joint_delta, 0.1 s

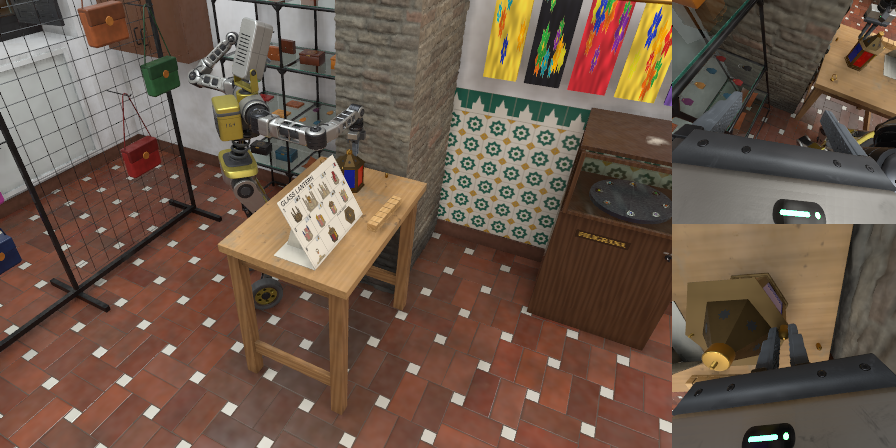R joints 89 57 -86 94 -90 94 -104, 472 -306 151, 0 0 -100, 64 77 0, 14. L joints 94 132 -39 131 -35 81 -21, 205 335 406, 66 -41 -63, -58 -81 -9, 110. Torso joints 426. Base. Camera -317 -2187 1223, 28 76 -59, 94 -35 -1

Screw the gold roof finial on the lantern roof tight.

R495500507499499502761486
